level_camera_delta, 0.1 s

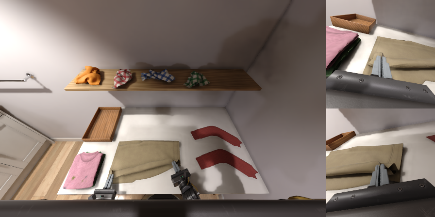R 73 789 211, -35 33 88, 93 0 37, 2. L -323 792 135, 0 26 96, 100 0 0, 3. Base. Head 0 48. Camera 1609, 0 74 67, 100 0 0

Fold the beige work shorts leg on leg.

R501501499499500499498 L500501498499500500497 B500500500 E501500
